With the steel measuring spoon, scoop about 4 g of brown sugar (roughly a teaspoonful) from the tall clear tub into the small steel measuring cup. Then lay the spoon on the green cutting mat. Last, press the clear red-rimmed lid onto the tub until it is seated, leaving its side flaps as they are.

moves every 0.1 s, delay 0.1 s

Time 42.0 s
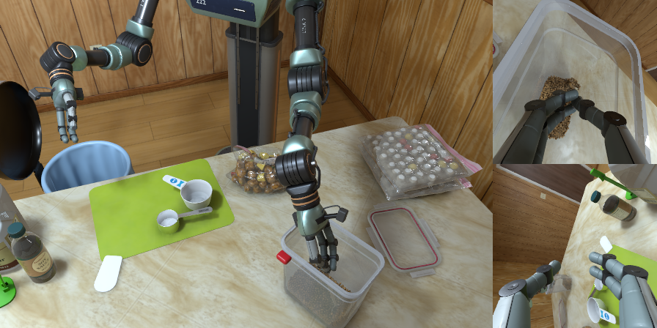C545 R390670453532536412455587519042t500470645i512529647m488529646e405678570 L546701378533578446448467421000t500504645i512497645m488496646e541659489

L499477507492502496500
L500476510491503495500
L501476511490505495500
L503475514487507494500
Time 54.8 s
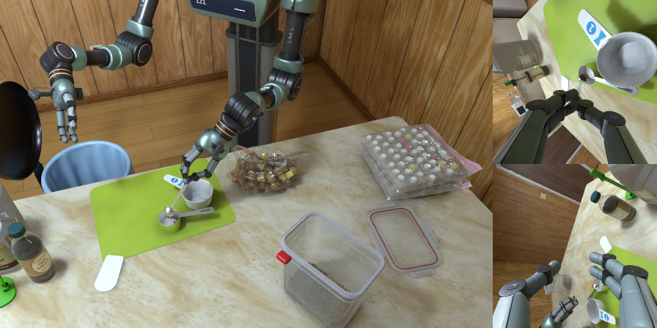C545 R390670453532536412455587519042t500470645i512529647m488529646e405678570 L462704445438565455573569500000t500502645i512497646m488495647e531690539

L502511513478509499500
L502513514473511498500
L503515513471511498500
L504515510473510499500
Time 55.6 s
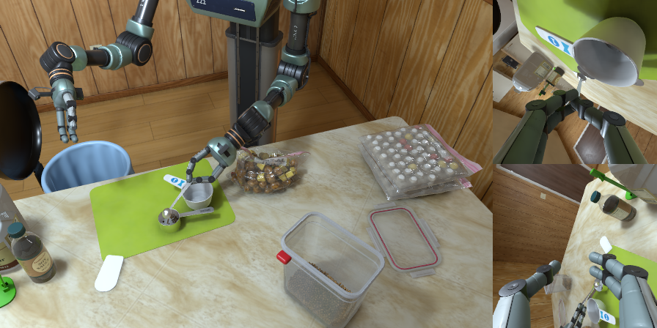C545 R390670453532536412455587519042t500470645i512529647m488529646e405678570 L463712451429540442570553451000t500502645i512497646m488495647e539692557

hold
L501499501
hold
hold
L500494500
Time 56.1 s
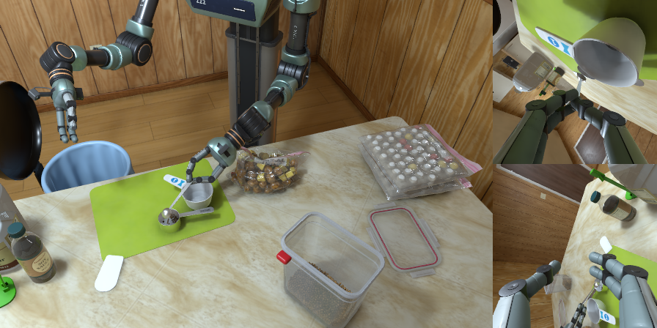C545 R390670453532536412455587519042t500470645i512529647m488529646e405678570 L463712451429540442570553451000t500502645i512497646m488495647e539692557

L499489501502499501500
L495484501508498505500
L490482502516497509500
L483484502527494514500
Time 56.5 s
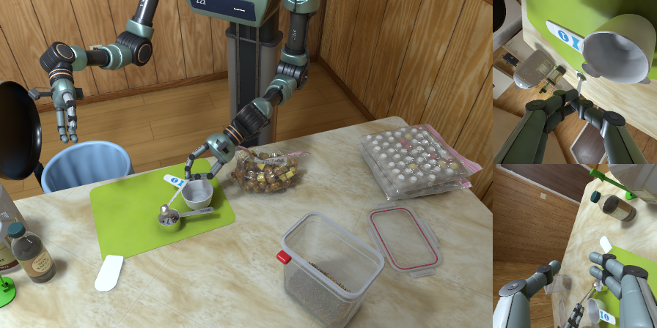C545 R390670453532536412455587519042t500470645i512529647m488529646e405678570 L461706451428542444567562460000t500502645i512497646m488495647e537692555

L478490502536492517500
L475496501541490518500i500506497m500510496
L475499501544489516500t500490494i500508496m500512494
L475501501544489514500t500488493i500509495m500514493
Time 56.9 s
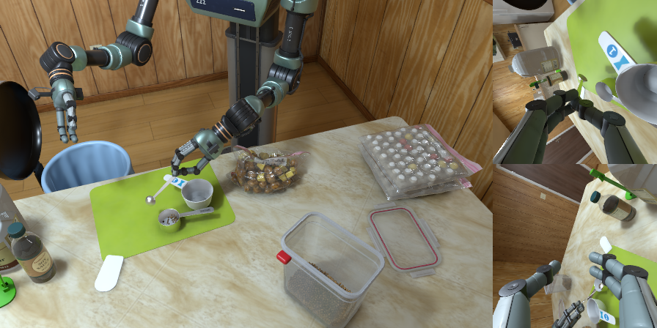C545 R390670453532536412455587519042t500470645i512529647m488529646e405678570 L451705452424551460551585511000t500502645i512497646m488496647e529691546

L473503501545488513500t500496498i500503499m500505497
L473506500544488511500t500493496i500505498m500508496
L471506500545487509500
L471507500544486507500t500483490i500512493m500516492
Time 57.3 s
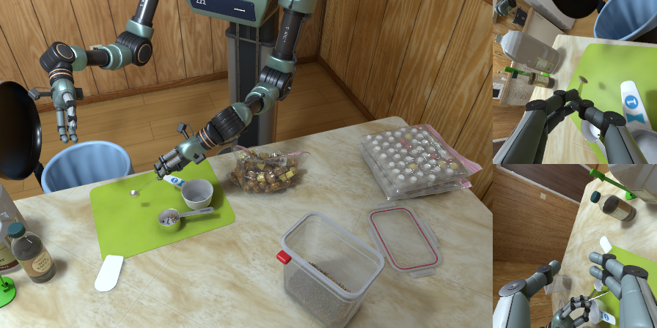C545 R390670453532536412455587519042t500470645i512529647m488529646e405678570 L439707452420557482531566569000t500502644i512497646m488496647e521687533

L470508501543485505500t500485492i500511495m500515493
L469510501542484503500t500493496i500505497m500508496
L470512501540485500500t500493496i500505498m500509496
L472516502538485499500t500494497i500504498m500508497
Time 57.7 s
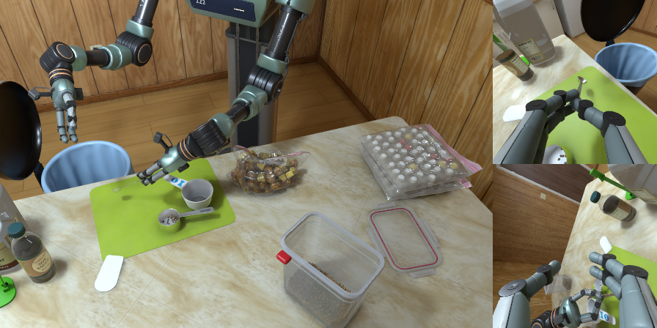C545 R390670453532536412455587519042t500470645i512529647m488529646e405678570 L426712452419559500510514598000t500502644i512498645m488496647e512680522

L477519502532486498500t500490495i500507497m500510495
L486521502522490498500t500489494i500508496m500511494
L495521501512495498500
L503520500504498499500t500490495i500507497m500510495
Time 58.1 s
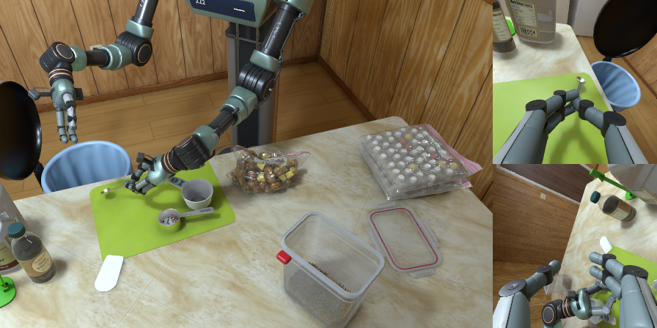C545 R390670453532536412455587519042t500470645i512529647m488529646e405678570 L419720453420560508496481598000t500502644i512498645m488496646e507675516

L507517500501499500500t500493497i500504498m500507497
L509516500t500495498i500503499m500506498
L509516500t500496498
L508517500t500492496i500505498m500509496
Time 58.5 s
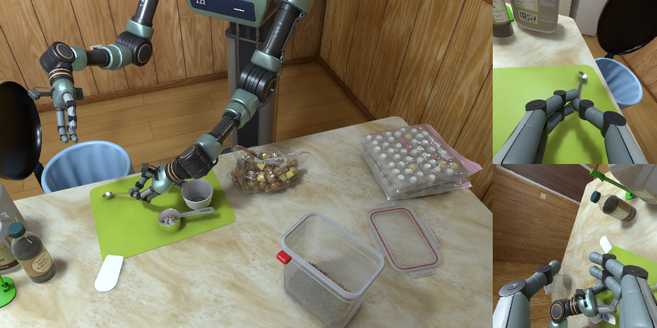C545 R390670453532536412455587519042t500470645i512529647m488529646e405678570 L421727453420560509495479598000t500503644i512497645m488495647e508674514

L507515500
L506511500
L504507500t500492497m500511495
hold
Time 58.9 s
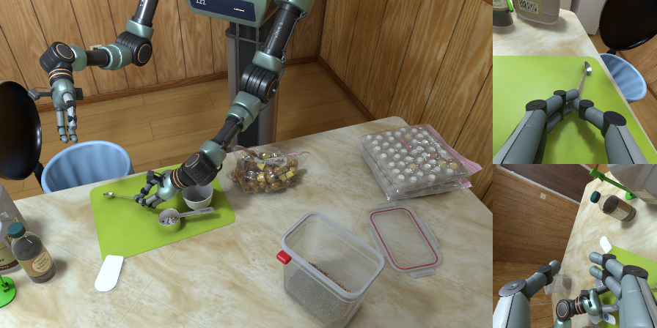C545 R390670453532536412455587519042t500470645i512529647m488529646e405678570 L424733452420560509495479598000t500502644i512498645m488493648e510674512

L502500501t500493497m500512494
hold
hold
Lt500495497i500504498m500510495
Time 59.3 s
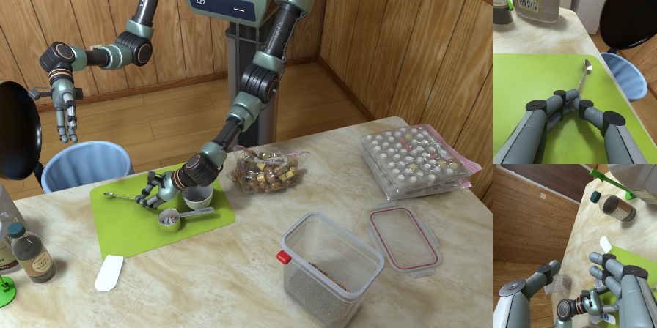C545 R390670453532536412455587519042t500470645i512529647m488529646e405678570 L424734452420560509495479598000t500502644i512497646m488493648e510674512

Lt500498499i500501499m500503498
Lt500501500i500499500m500499500
Lt500502500i500498500m500498500
Lt500504500i500497500m500497500
Lt500505500i500495500m500496499
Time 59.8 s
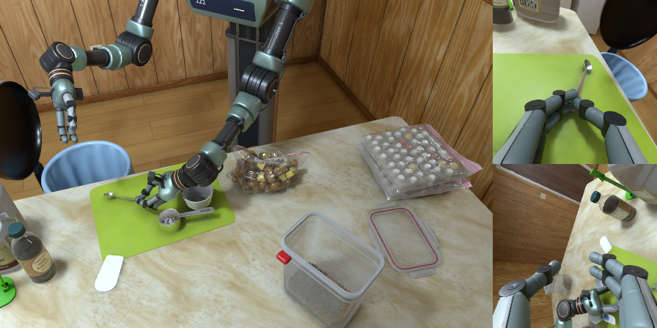C545 R390670453532536412455587519042t500470645i512529647m488529646e405678570 L424734452421560509495479598000t500503644i512496646m488491649e510674512

Lt500513501i500487501m500489498
Lt500518501i500484501m500486498
Li500486501
Lm500493500
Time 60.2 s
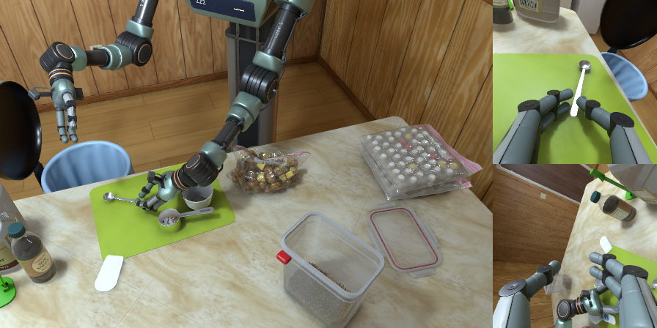C545 R390670453532536412455587519042t500470645i512529647m488529646e405678570 L424734452421560509495479598018t500517645i512484646m488481647e510674512

Lt500504500i500495500m500498500
hold
hold
hold
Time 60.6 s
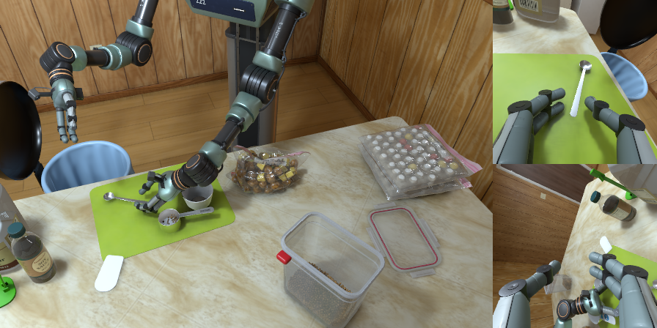C545 R390670453532536412455587519042t500470645i512529647m488529646e405678570 L424734452421560509495479598030t500524645i512477646m488477647e510674512

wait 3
L501498500
L502496500
L505492500
L509487501
L512479501
